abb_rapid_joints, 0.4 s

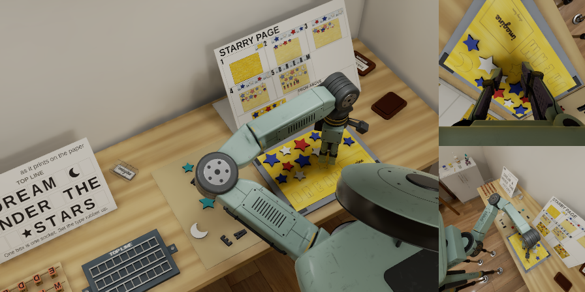R joints -35 106 74 121 68 95 44, 565 -188 911, 0 0 -100, -73 68 0, 37. Torso joints 586. Base. Camera -101 448 2147, 54 -25 -80, -48 -88 -5
MoveAbsJ [-35.1,106.0,74.0,121.0,68.2,94.7,44.1], vmax, fine, tool0;
g_MoveTo 37.2;
Set_torso [586.2];
Set_base [0.0,0.0,0.0];

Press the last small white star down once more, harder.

MoveAbsJ [-45.3,101.5,70.6,126.4,68.9,98.2,66.1], vmax, fine, tool0;
